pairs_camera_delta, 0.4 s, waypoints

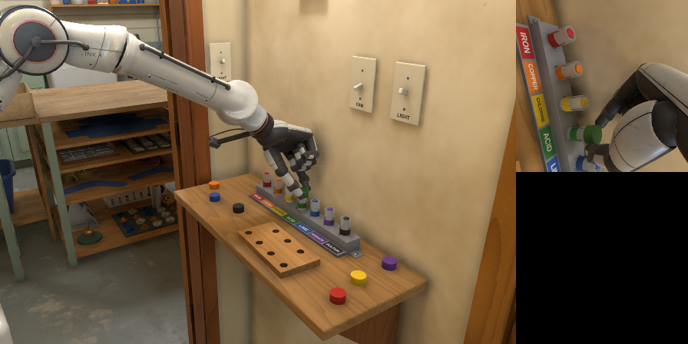R 113 39 1089, 46 88 11, 43 -33 84, 15, tips 22 40 177, 22 88 178, 9 64 89, -14 60 80, -31 59 72. Camera 528, -1 -93 -37

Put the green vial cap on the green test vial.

position x=+0 y=-3 z=-2 grip=+6 thumb thumb_x=+1 thumb_y=-6 thumb_z=+0 index index_x=+0 index_y=+8 index_z=+0 middle middle_x=+0 middle_y=-1 middle_z=+3 ring ring_x=+0 ring_y=+0 ring_z=+2 little little_x=+1 little_y=-1 little_z=+2
